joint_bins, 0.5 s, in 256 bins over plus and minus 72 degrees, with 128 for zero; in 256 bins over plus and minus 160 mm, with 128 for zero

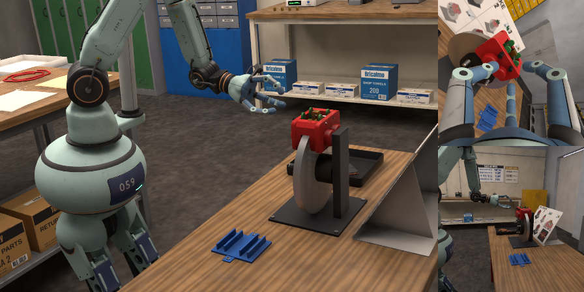R joints -47 27 136 51 -70 46, 455 251 318, 97 0 -26, 13 -87 48, 48, tips 0 -32 147, 27 16 147, -28 16 147. Torso joints 300. Base. Camera 1156 -985 749, -56 75 -36, 82 56 -10

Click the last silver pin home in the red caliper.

129 100 131 153 164 95 89 128 128 128 128 128 128 128 128 128 128 128 128 128
